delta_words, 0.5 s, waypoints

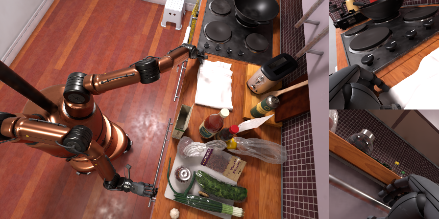R 1 1022 -26, 85 53 -2, 48 -79 -38, 35, tips 13 16 104, 18 63 105, 3 64 105, -10 64 102. L 296 940 719, 44 88 -18, -32 -3 -95, 15, tips 13 -20 104, 13 -58 105, 5 -37 63, -9 -34 56. Camera 1833, 5 93 37, 100 -6 0

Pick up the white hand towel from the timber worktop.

R right 0t500500500i500500500m500500500r500500500 L right 1 down 4 tipaway 0 close 8t499494500i500506501m500500500r500500500
